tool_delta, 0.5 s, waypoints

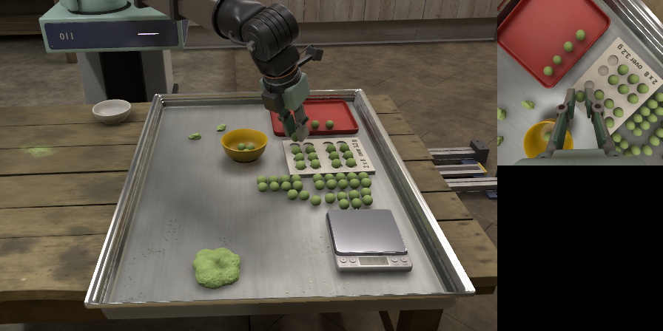R 86 448 842, 24 93 27, 75 0 -67, 17. Camera 494, -1 53 85, 100 2 0

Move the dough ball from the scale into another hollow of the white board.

R495500514500500500505
